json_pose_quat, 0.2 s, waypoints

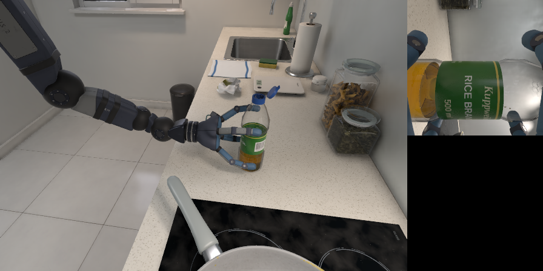R 541 -79 102, 95 -31 0, -22 -67 71, 141, tips 0 -79 146, 78 -1 147, 0 78 147, -78 1 147. Base. Camera 338 -560 488, 11 79 -60, 99 -15 -1
{"arm": {"position": [0.541, -0.079, 0.102], "rotation": [0.371, 0.687, 0.164, 0.603], "gripper": 0.141, "thumb": [0.000, -0.079, 0.146], "index": [0.078, -0.001, 0.147], "middle": [0.000, 0.078, 0.147], "ring": [-0.078, 0.001, 0.147]}, "base": [0.000, 0.000, 0.000]}

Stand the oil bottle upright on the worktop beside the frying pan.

{"arm": {"rotation": [0.367, 0.688, 0.160, 0.605], "gripper": 0.140, "thumb": [0.000, -0.078, 0.147], "index": [0.079, 0.000, 0.147], "middle": [0.000, 0.078, 0.146], "ring": [-0.079, 0.000, 0.147]}, "base": [0.000, 0.001, 0.000]}
